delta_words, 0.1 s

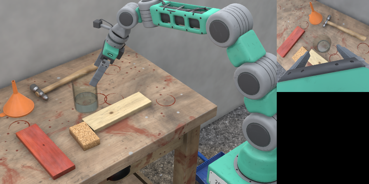R -160 926 1351, -48 88 3, 6 0 100, 110. Camera 1085, -1 60 80, 100 1 0

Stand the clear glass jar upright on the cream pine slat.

R left 9 down 11 tipaway 0
